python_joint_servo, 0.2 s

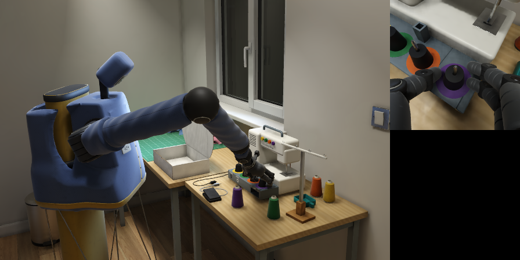R joints 114 19 -129 113 -13 -9 -157, 751 176 87, 29 64 -71, 92 -40 1, 42, tips 0 -35 176, 15 29 178, -15 31 178. Torso joints 544. Camera 835 -1647 858, -21 94 -27, 98 21 -4
arm.servo_j([1.991, 0.339, -2.247, 1.975, -0.232, -0.156, -2.743])
arm.gripper.move(0.042)
arm.move_thumb(0.000, -0.035, 0.176)
arm.move_index(0.015, 0.029, 0.178)
arm.move_middle(-0.015, 0.031, 0.178)
torso.move(0.544)

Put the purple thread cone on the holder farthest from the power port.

arm.gripper.move(0.044)
arm.move_thumb(0.000, -0.034, 0.176)
arm.move_index(0.015, 0.033, 0.178)
arm.move_middle(-0.015, 0.033, 0.178)
